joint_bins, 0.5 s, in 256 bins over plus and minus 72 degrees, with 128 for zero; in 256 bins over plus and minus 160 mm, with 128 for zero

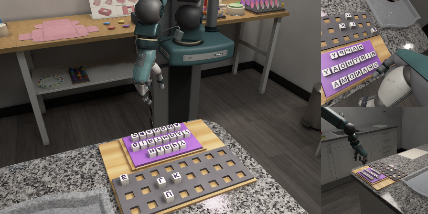R joints 38 18 110 37 22, 453 -276 148, -11 38 -92, 50 -78 -38, 31, tips 15 15 124, 15 79 126, 7 44 74. Torso joints 682. Base. Camera 1143 -484 561, -80 26 -54, 31 95 0

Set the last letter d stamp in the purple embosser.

127 117 140 111 94 84 128 128 128 128 128 128 128 128 128 128 128 128 128
